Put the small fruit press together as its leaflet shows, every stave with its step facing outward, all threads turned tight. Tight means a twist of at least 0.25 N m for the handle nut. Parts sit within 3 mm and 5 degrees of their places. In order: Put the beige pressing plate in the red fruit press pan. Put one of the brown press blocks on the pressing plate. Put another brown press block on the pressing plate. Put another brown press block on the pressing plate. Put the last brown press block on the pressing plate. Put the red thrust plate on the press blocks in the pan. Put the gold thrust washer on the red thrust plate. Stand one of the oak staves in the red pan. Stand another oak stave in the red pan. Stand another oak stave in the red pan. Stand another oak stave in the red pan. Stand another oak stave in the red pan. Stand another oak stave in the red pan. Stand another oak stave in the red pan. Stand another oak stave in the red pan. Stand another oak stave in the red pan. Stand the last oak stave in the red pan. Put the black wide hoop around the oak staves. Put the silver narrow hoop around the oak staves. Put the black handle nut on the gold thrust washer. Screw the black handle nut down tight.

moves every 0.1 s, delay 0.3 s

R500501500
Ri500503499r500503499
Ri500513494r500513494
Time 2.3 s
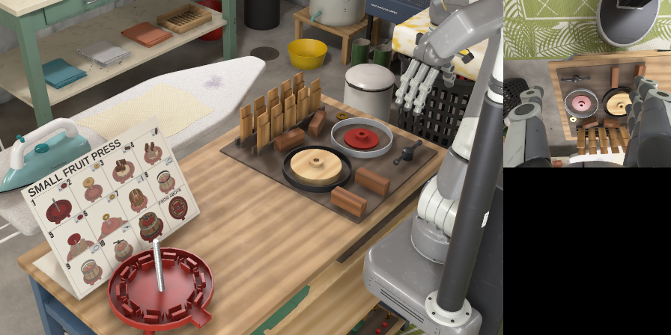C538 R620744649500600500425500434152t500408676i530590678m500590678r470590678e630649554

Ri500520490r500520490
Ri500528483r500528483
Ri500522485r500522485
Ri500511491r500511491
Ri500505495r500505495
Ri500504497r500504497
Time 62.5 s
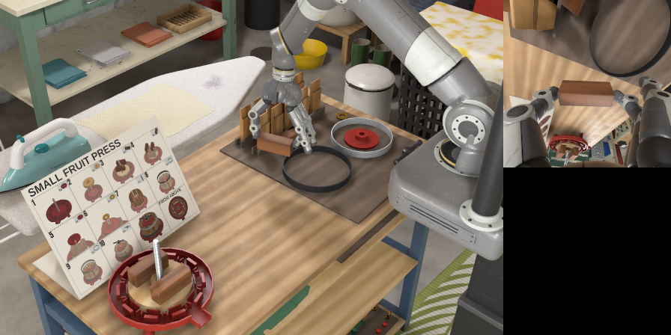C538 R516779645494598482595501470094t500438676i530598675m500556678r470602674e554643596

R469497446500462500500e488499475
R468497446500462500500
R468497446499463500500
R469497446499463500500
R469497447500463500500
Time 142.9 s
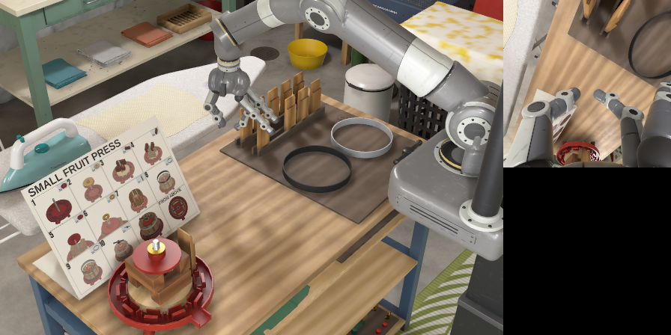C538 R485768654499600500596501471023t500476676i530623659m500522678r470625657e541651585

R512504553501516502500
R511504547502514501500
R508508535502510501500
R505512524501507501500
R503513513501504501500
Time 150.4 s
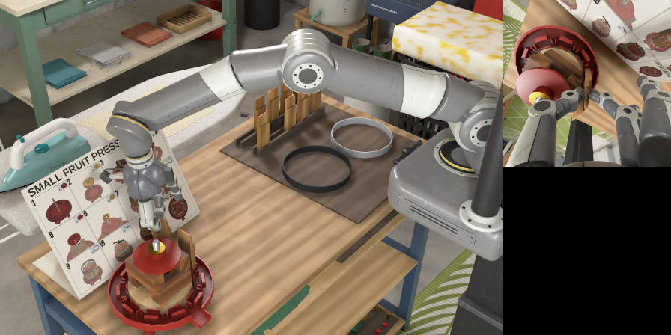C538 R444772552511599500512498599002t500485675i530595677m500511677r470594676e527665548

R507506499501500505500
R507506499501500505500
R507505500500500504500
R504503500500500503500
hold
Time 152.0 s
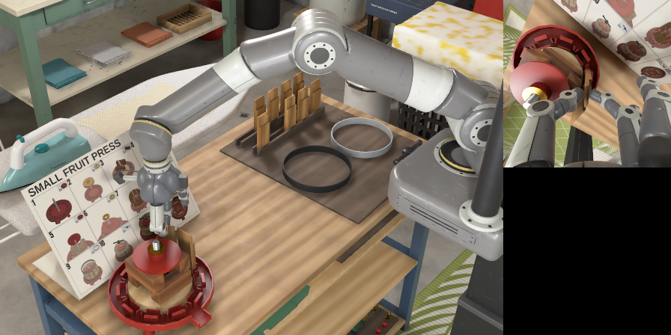C538 R448775551500600501512499599008t500482676i530595677m500514678r470594676e531654547

R500489500i500519487r500519488
R501480501i500512491r500513490
R502474503500501500500t500499500i500509493m500501500r500509492
R505478511500504500500r500505496
R511487520500508499500t500496500i500503497m500504500
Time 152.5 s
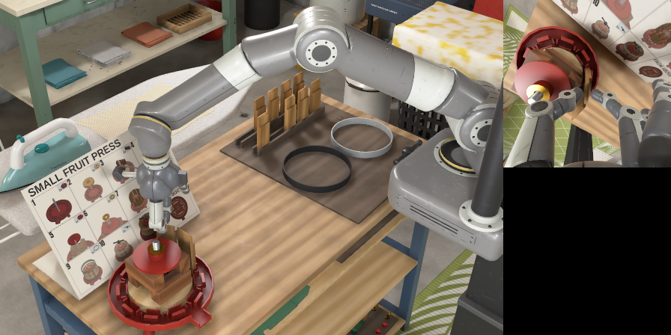C538 R448771551500600501512499599013t500480676i530617663m500517678r470617664e532653547

R517496533500513499500t500496500m500505500
R521501544500517500500m500504500r500505496
R526504551500520500500
R528504555500522499500r500502498
R529504556500522499500e510489523
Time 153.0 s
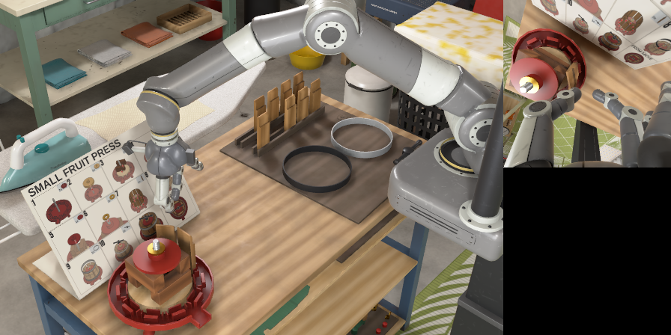C538 R454763563501600502528498596020t500477676i530624657m500521678r470622660e537645550

R529504557501522500500
R529503556501522500500
R529503556501522499500
R528504556500522499500
R528505556500522500500
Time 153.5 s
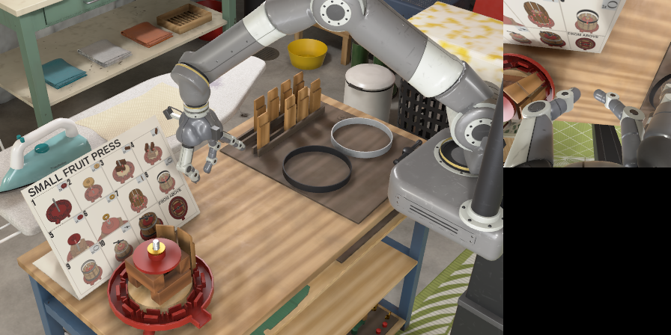C538 R470764593501600501565498576023t500476676i530625657m500522678r470624657e542638561

R529505557501522499500
R529504556501522499500
R528503556501522500500
R529504557500522500500
R529504556500522500500
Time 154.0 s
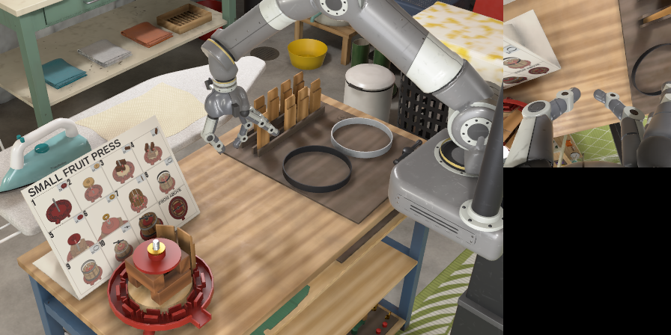C538 R486766624503600501591497542023t500476676i530625657m500522678r470625657e545638573

R529504557501522499500
R528504556501522499500
R528504556500522500500
R529504556500522500500e508518533
R530504557501522500500e509520534
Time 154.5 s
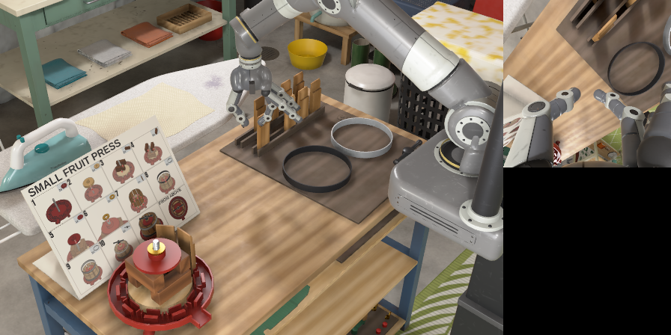C538 R503768656504600500600496500023t500476676i530625657m500522678r470625657e547644587

R529504556501522500500
R528504555500521500500
R526504552500520500500
R524505548501518500500
R518508536501514500500
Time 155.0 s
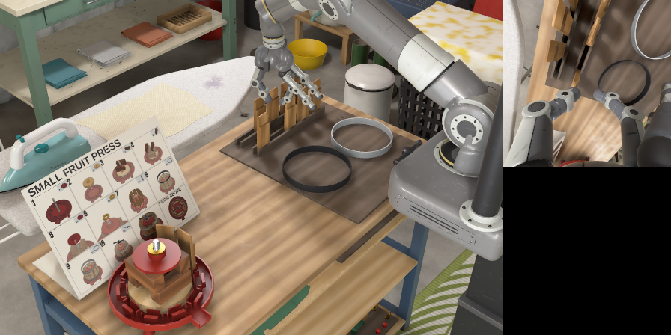C538 R519769686504600498591495458023t500476676i530625657m500522678r470625657e551656605

R513511525501510500500
R506512513501505500500
R502512505
R500508501
hold
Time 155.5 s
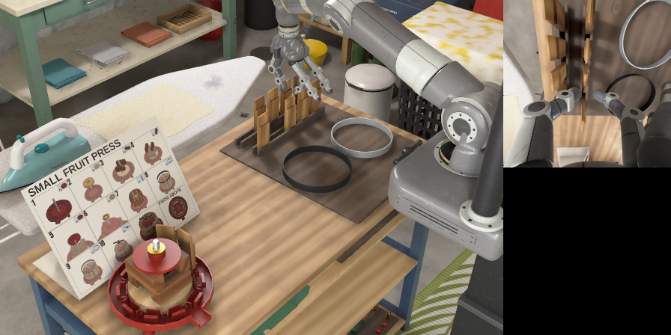C538 R530773707504600496576494435023t500476676i530625657m500522678r470625657e557672620

hold
R501505500500501501500
R502510501
R502516502
R500518501t500504500m500496500
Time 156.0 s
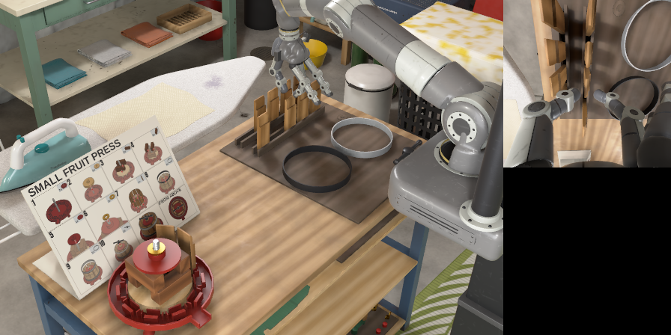C538 R530776707504600497576495435023t500476676i530625657m500522678r470625657e558674622

R500517500t500505500m500495500
R500512500t500505500m500495500
R500507499t500505500m500495500
Rt500505500m500495500
Rt500505500m500495500
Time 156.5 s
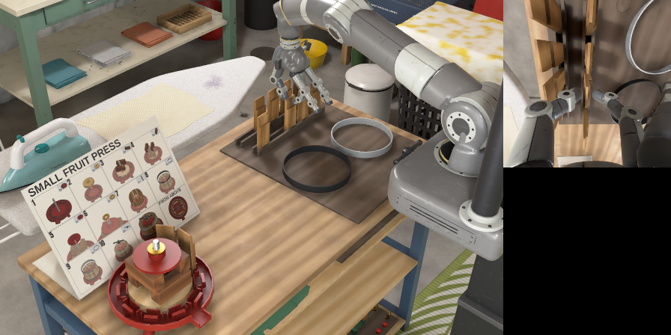C538 R530784708503600496575495434016t500479676i530625657m500519678r470625657e558679623

Rt500505500m500495500
Rt500505500m500498500
Rt500504498i500498502m500493497r500498501
Rt500508496i500494505m500485493r500494505
Rt500512494i500493506m500478489r500493506
Ri500492506m500480490r500492506
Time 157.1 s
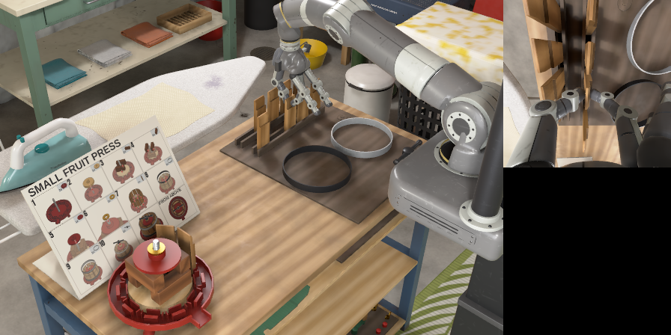C538 R530785708503600497575495434005t500485676i530625657m500514679r470625657e558679623

Rt500512495i500492506m500479491r500492506
R500500500i500492506r500492506
R500496500i500492505r500492505
R500489501i500492505r500492505
R500478500i500492505r500492505
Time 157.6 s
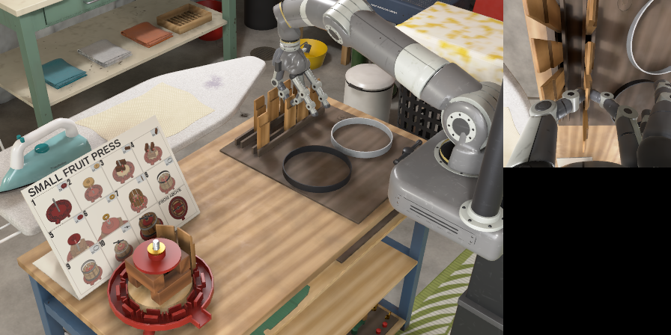C538 R530785708503600497575495434002t500486675i530615664m500512678r470615665e558679623

R500467500i500492505r500492505
R500454500i500492504r500492504
R500447499i500493503
R497447493499497499500i500495502r500496502
R492453485499493499500i500496502r500497501
